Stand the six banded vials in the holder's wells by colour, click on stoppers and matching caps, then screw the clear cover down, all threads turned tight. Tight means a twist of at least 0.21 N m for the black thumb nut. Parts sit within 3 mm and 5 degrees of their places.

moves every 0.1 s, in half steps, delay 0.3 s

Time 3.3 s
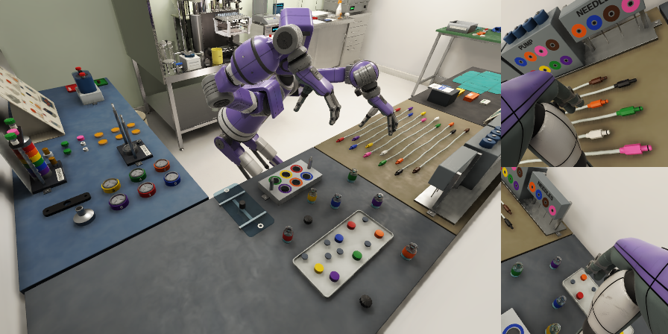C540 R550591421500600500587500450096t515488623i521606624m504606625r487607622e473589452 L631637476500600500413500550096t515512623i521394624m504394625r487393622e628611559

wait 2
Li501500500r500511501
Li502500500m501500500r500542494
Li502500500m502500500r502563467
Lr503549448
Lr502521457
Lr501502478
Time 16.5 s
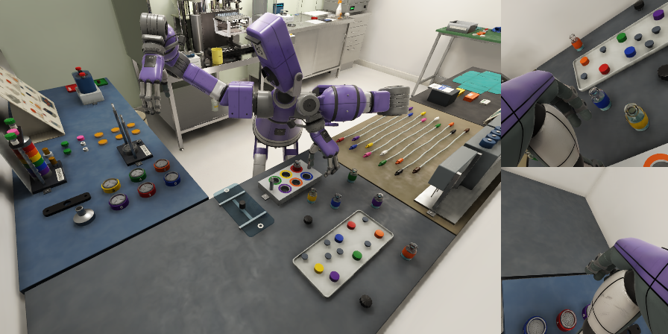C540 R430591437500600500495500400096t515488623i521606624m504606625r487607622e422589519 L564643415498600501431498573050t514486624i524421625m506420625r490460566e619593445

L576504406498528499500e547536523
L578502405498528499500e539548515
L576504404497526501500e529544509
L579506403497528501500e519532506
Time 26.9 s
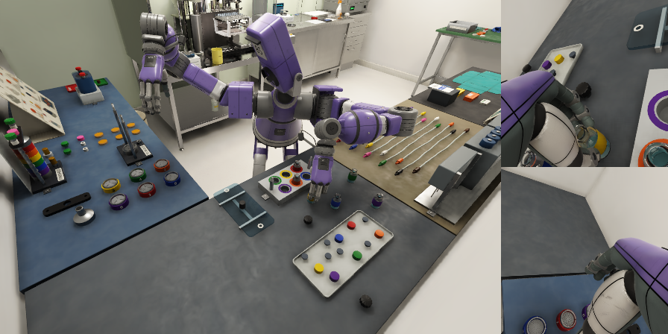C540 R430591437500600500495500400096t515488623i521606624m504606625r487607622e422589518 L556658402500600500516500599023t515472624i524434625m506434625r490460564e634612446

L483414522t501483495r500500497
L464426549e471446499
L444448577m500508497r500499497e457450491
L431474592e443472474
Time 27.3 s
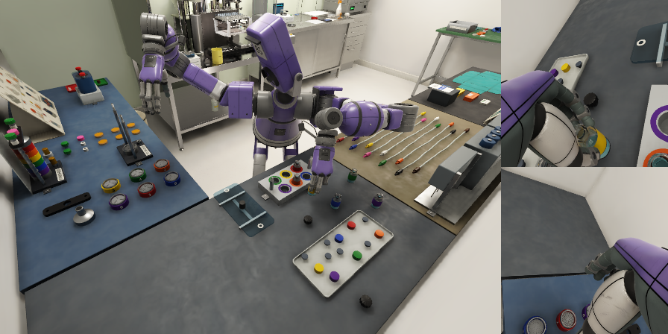C540 R430591437500600500495500400096t515488623i521606624m504606625r487607622e422589518 L555647403500600500516500599022t515471624i524434625m506434625r490460561e633608446

L431492592501502498500e436480469
L442522578r500499499
L457548558
L475554532
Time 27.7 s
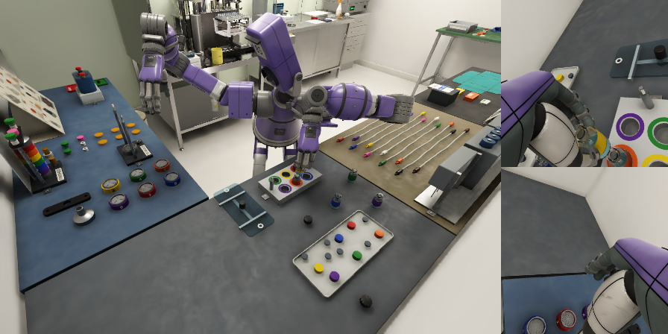C540 R430591437500600500495500400096t515488623i521606624m504606625r487607622e422589518 L543637419500600500516500599022t515471624i524434625m506434625r490459557e625600444

L493542510r500499499
L499526502
hold
hold
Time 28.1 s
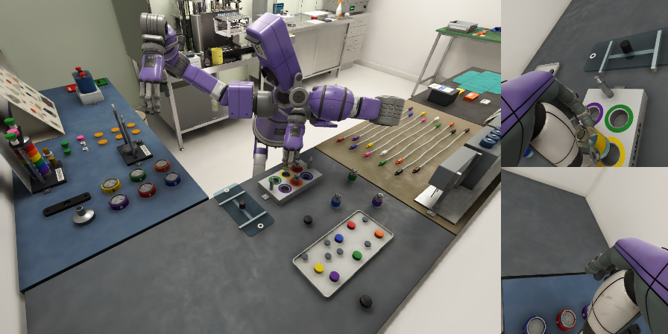C540 R430591437500600500495500400096t515488623i521606624m504606625r487607622e422589518 L535646429501600500517500599022t515471624i524434625m506434625r490458557e614599439

hold
L502510501
L502522501499500502500
L500528500
L500526500
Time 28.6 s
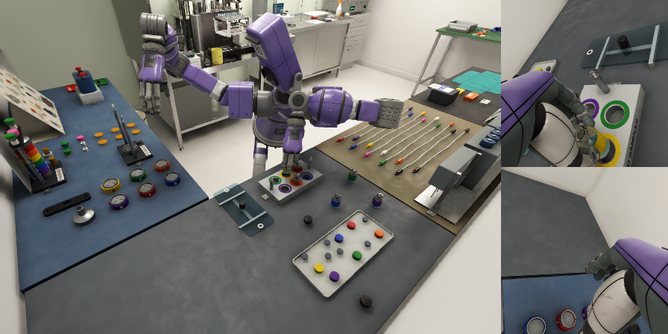C540 R430591437500600500495500400096t515488623i521606624m504606625r487607622e422589518 L535648429501600500517500599022t515471624i524434625m506434625r490457556e614601438

L500524500
L500522500
L500514500
hold
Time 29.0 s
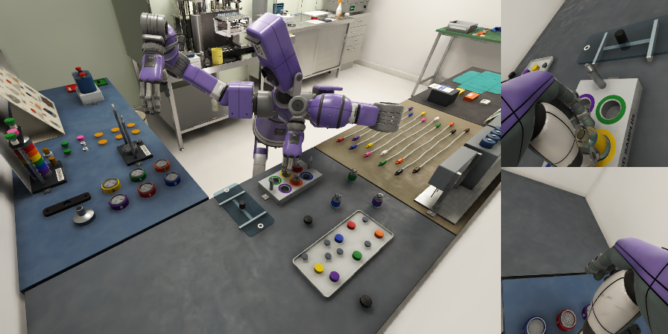C540 R430591437500600500495500400096t515488623i521606624m504606625r487607622e422589518 L536653429500600500517500599022t515471624i524434625m506434625r490457556e614604437

L500500500
hold
Lt502487496i499507498m500506498
Lt501496499i500502499m500502499
L500500500500498500500t500501500i500499500m500499500e499492502
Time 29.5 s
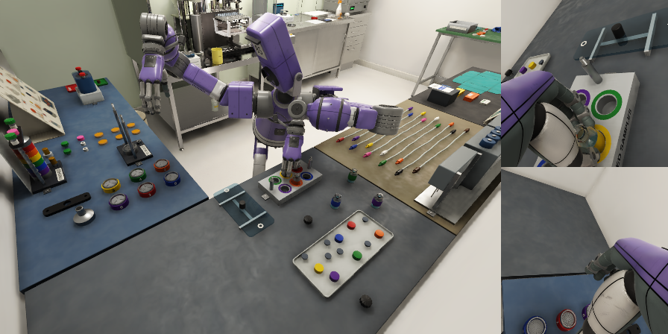C540 R430591437500600500495500400096t515488623i521606624m504606625r487607622e422589518 L536656429500600500517500599022t515471624i524434625m506434625r490457556e614605436

Lt500501500i500499500
Lt500501500i500498500m500498500
L500500500t500502500i500498500m500498500
L500496500500502500500t500506500i500495500m500494500r500501502
L503478499t500511500i500489500m500489500r500501505
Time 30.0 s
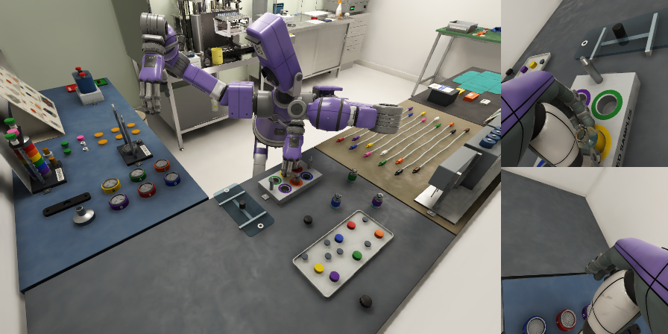C540 R430591437500600500495500400096t515488623i521606624m504606625r487607622e422589518 L536656429500600500516500599026t515474624i524433625m506433625r490457556e614604437

L508460496500502500500r500501505
L528444490500506500500t500506500r500501506
L556440482500512500500r500501505
L584460474502520501500i499500500r500501504
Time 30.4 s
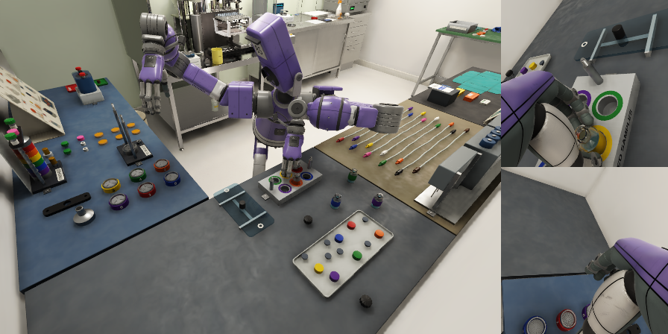C540 R430591436500600500495500400096t515488623i521606624m504606625r487607622e422589518 L536654429500600500517500599038t515480624i524427625m506426625r490458558e614604437

L602480469502524501500e620540573
L611494472500526500500e619550588
L612496478498526499500e606550596
L614498490500526500500e589548603
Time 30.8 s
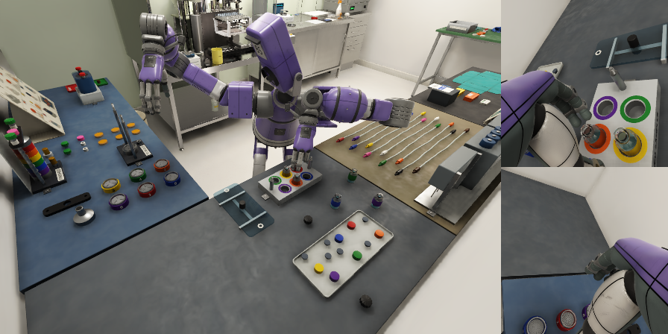C540 R429591437500600500495500400096t515488623i521606624m504606625r487607622e422589518 L546644426500600500525500597050t515485624i524421625m506421625r490460565e628604445

L615498501501526498500
L613498513501526498500
L611498520501526498500
L604500524500524500500
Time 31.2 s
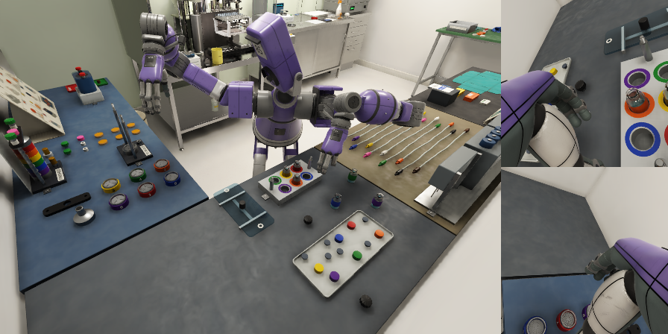C540 R430591437500600500495500400096t515488623i521606624m504606625r487607622e422589519 L570643421499600500543500590050t515486624i523421625m506421625r490460566e651614465

L587504523500520500500
L562510517501514498500
L539516510501508498500
L518512503
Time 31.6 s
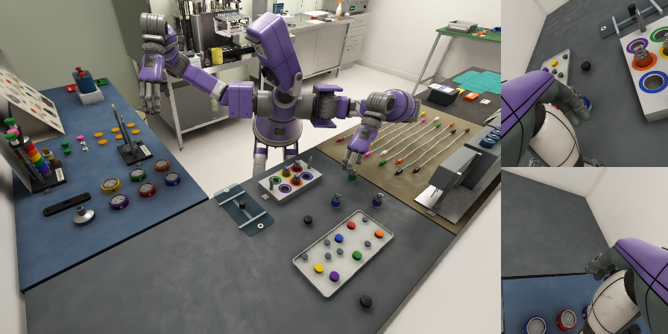C540 R430591437500600500495500400096t515488623i521606624m504606625r487607622e422589519 L593642425499600500559500581050t515486624i523421625m506421625r490460566e662622487

hold
hold
hold
L492516504t500495500i500504500m500505500
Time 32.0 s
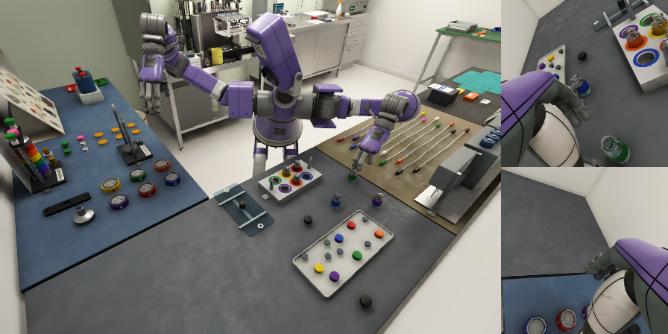C540 R430591437500600500495500400096t515488623i521606624m504606625r487607622e422589519 L602645427499600500564500577050t515486624i523421625m506421625r490460566e663625497

L487534507
L487548507t500495500i500505500m500505500
L490552505t500498500i500501500m500501500
L492546504t500492499i500503500m500503499r500500499
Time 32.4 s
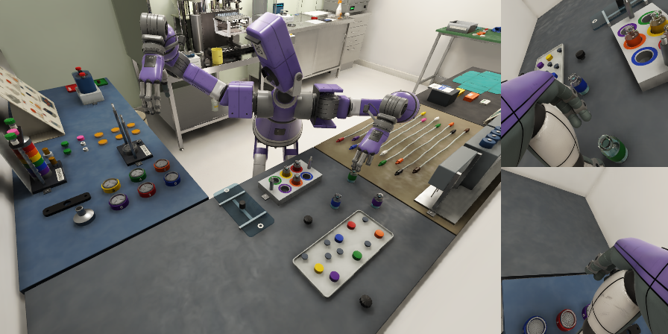C540 R430591437500600500495500400096t515488623i521606624m504606625r487607622e422589518 L601647428500600501564500577045t515483624i523423625m506423625r490460566e663625497

L497534501t500499500i501500500m500501500r500500501
L500518500499500497500t500493499i500504500m500504499r500500499
Lt500503501i500500501m500500501r500500501
hold
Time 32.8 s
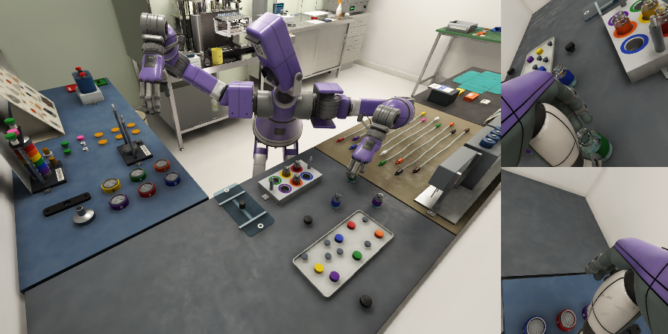C540 R430591437500600500495500400096t515488623i521606624m504606625r487607622e422589519 L599657429500600501564500577035t515477624i523427625m506427625r490460565e664626500

Li500499500m500498501
Lt500497500i500504500m500503500
Lt500494500i500507500m500506500
L502498501500498500500t500494500i500506500
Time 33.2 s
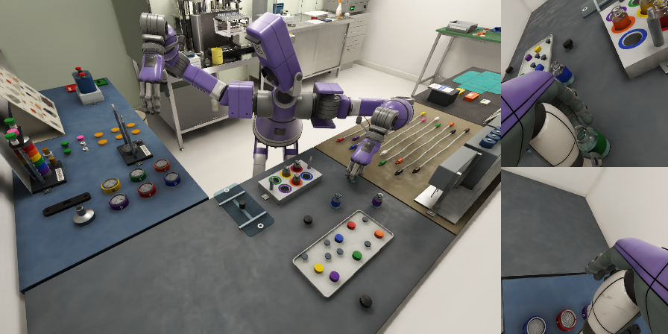C540 R430591437500600500495500400096t515488623i521606624m504606625r487607622e422589519 L599658429501600500564499577036t515479625i524427626m506428625r490460566e664627500

Lt500494500i500506500m500505500
Lt500496499i500503499m500502499
Lt501489497i499506498m500504498r500500498
Lt502482494i499509497m500507497r500500497
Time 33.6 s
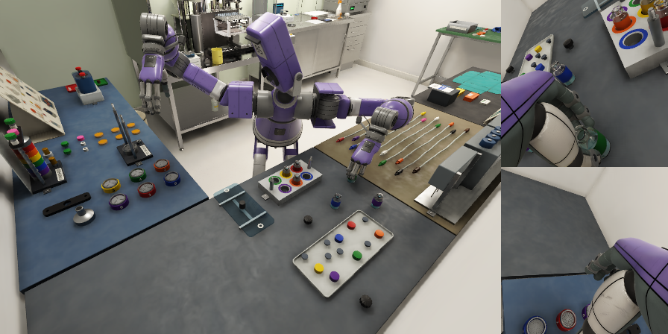C540 R430591437500600500495500400096t515488623i521606624m504606625r487607622e422589519 L600658429501600500563499577026t515474625i524433626m506433626r490460566e664627500

L497498501t502481494m499508497r500500497
L492482500500498500500i499511497m499509497r500500497
L480464498500494500500i498511497r500500497
L450456493500482500500r500500497
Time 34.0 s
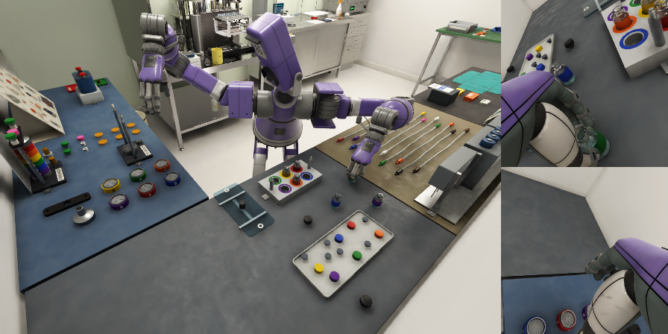C540 R430591437500600500495500400096t515488623i521606624m504606625r487607622e422589519 L600658429501600500563499577022t515472624i524434625m507434625r490460564e664627501

L419456491500468500500r500500497
Re500502500 L399462489499460502500e465458378
L388466488499456502500r500499497e441442360
L387468487500454500500e420428355
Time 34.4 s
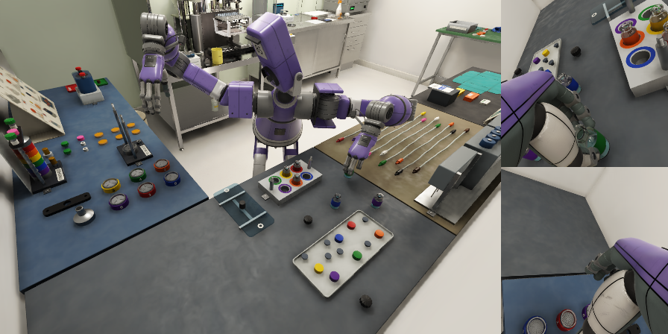C540 R430591437500600500495500400096t515488623i521606624m504606625r487607622e422589519 L593651428501600500556499583022t515472624i524435625m506434625r490460560e663625494

L387470487501454503500
L385468487499454502500r500499499
L385468487499456502500
L382468488500456500500e351424420
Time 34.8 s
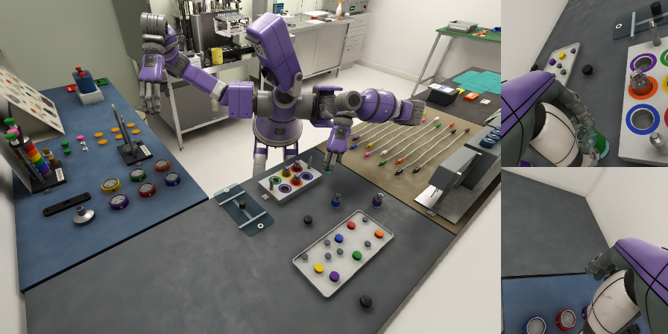C540 R430591437500600500495500400096t515488623i521606624m504606625r487607622e422589518 L570644426501600500527500596022t515472624i524435625m506434625r490459557e652614466

L384472489500454500500
L386478489499456502500
L390492489499458502500
L421530492500468500500
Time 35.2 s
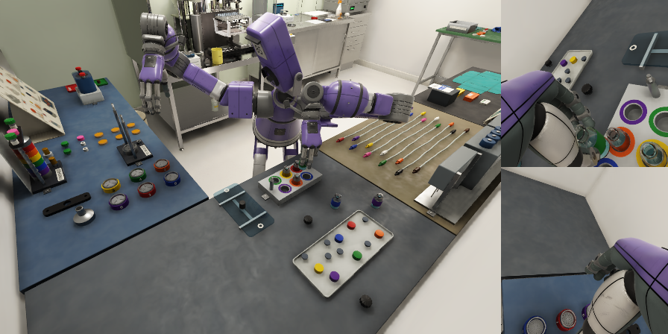C540 R430591436500600500495500400096t515488623i521606624m504606625r487607622e422589518 L545637423500600501495499600022t515472624i524435625m506434625r490458556e623599444

L453562496500480500500e434514483
L482564498
L494548500497498501500
L499524502
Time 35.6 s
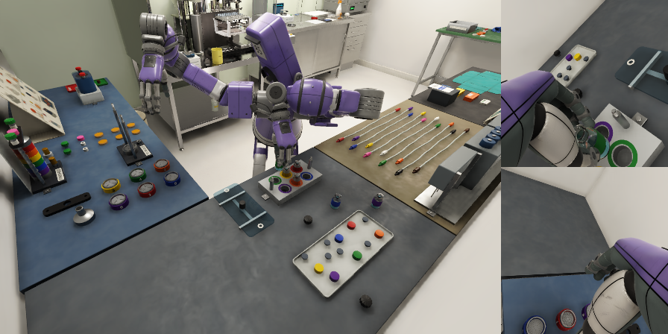C540 R429592437500600500495500400096t515488623i521606624m504606625r487607622e422589518 L526639421500600501468499595022t515472624i524435625m506434625r490458556e594592437

hold
hold
hold
L500512500
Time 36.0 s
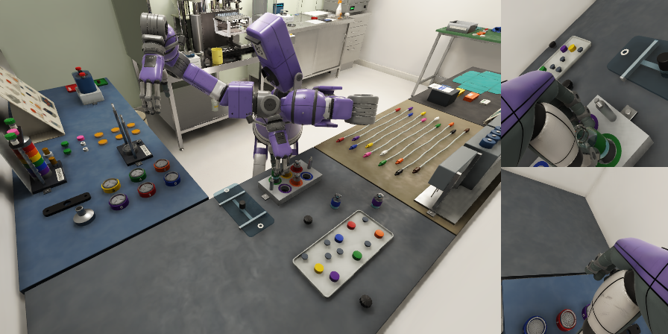C540 R430591437500600500495500400096t515488623i521606624m504606625r487607622e422589518 L524648421500600500466500594022t515472624i524435625m506434625r490458556e590595435

L501526498502500501500
L500532500
L500528500
L500526500
L500522500
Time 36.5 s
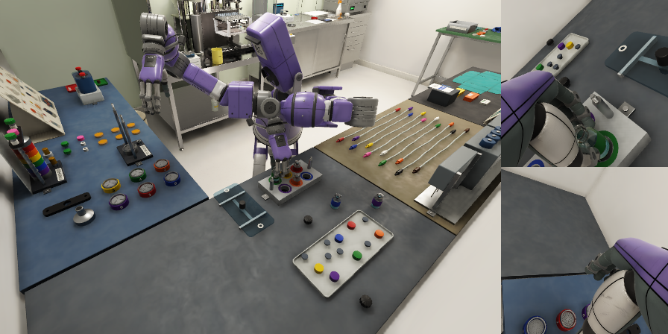C540 R430591437500600500495500400096t515488623i521606624m504606625r487607622e422589518 L524651421499600501466499594022t515472624i524435625m506434625r490458556e590597434

L500514500
hold
hold
hold
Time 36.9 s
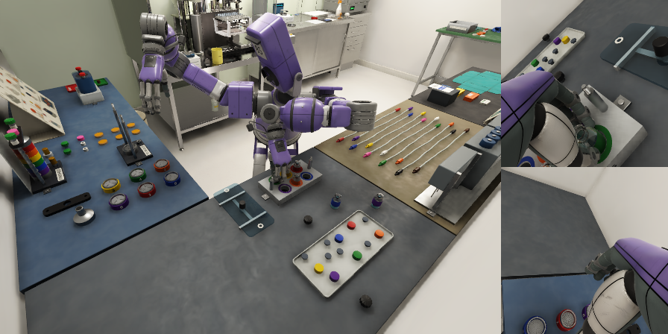C540 R430591437500600500495500400096t515488623i521606624m504606625r487607622e422589518 L524656421499600501466499594022t515472624i524435625m506434625r490458556e590600433

L500500500500498500500t501491498i499506499m500504499
Lt499500500i500501500m500501500
Lt500501500i500499500m500499500
Lt500501500i500498500m500498500
Lt500501500i500497500m500497500
L500496500t500502500i500497500m500497500
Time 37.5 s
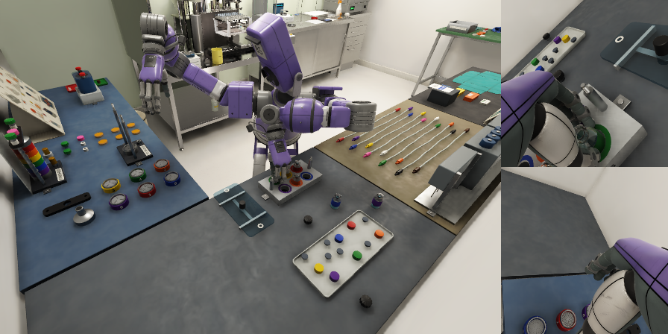C540 R430591437500600500495500400096t515488623i521606624m504606625r487607622e422589518 L524656421499600501465499594024t515473624i524434626m506434625r490458556e590600433

L501478498t500508500i500492500m500492500r500501504
L508458496500502500500t500511500i500490500m500490500r500501505
L529446488500504500500r500502506e537472516
L556444476500506500500r500501505e565474520
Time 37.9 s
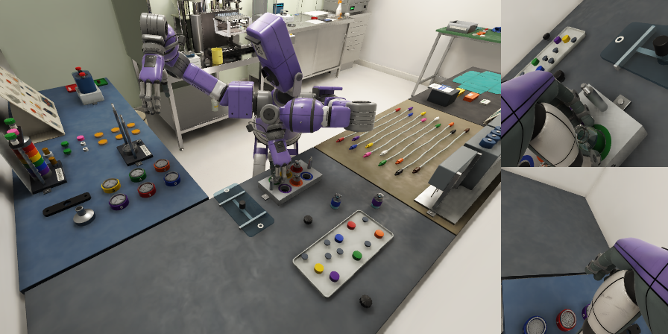C540 R430591437500600500495500400096t515488623i521606624m504606625r487607622e422589518 L524656421499600501465499594030t515475624i524430626m506430625r490458556e590600433

L583460463500508500500r500500504
L597486457501508498500r500500503
L605500453501508498500
L605502453500510500500m501500500
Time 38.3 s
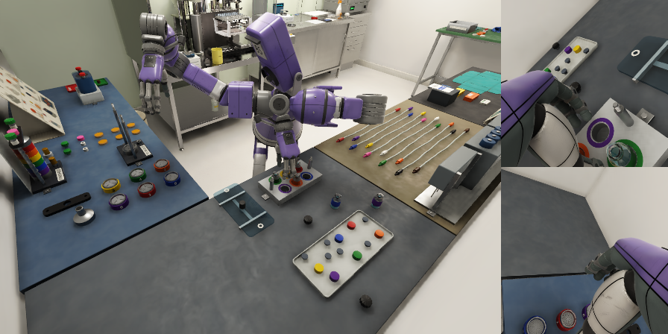C540 R430591437500600500495500400096t515488623i521606624m504606625r487607622e422589518 L532645417499600500468499595049t515485624i524421626m506421625r490460564e598596436

L607502454498510499500e603530545
L605500453498510499500e593528550
L595500459500508500500e577528547
L585502462500508500500e565524546
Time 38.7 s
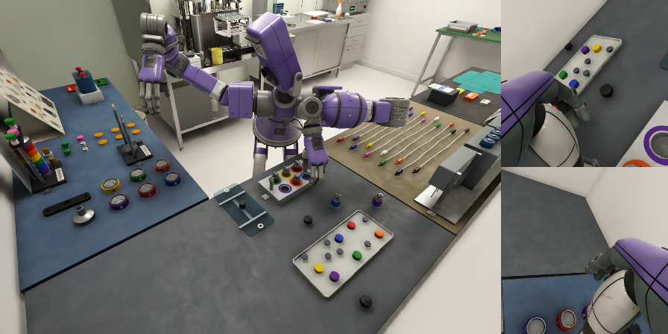C540 R430591436500600500495500400096t515488623i521606624m504606625r487607622e422589518 L554644407500600501475499597050t515486624i524421626m506421625r490460566e620601441

L565502472
L544500480499504497500
L520500490
hold
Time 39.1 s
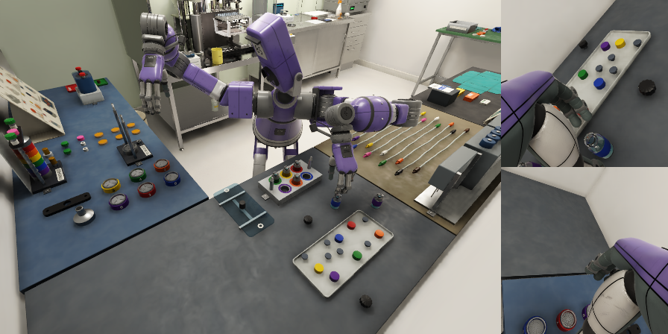C540 R430591437500600500495500400096t515488623i521606624m504606625r487607622e422589518 L574645399500600501481499598050t515486624i524421626m507421625r490460566e637606451

hold
L500500500
L500502500t500497500i500504500m500503500
L494516498499500502500t500495500i500506500m500505500
L489532494t500495500m500505500
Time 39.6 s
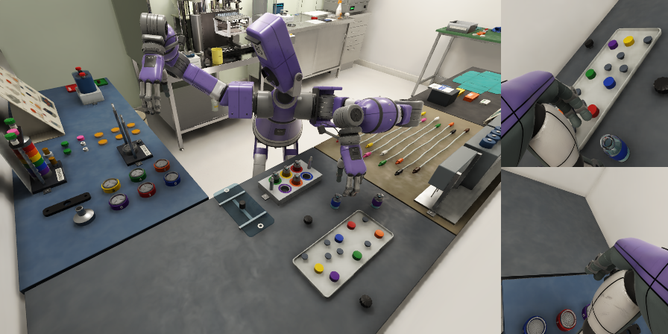C540 R430591437500600500495500400096t515488623i521606624m504606625r487607622e422589518 L578644397501600500482500598050t515486624i524421626m507421625r490460566e641608454

L487546494t501498500m500501500
L489554494t501492499i499505499m500504499r500500499
L493548496t500499500i500501500m500501500r500499500
L498536499i500499500r500500501
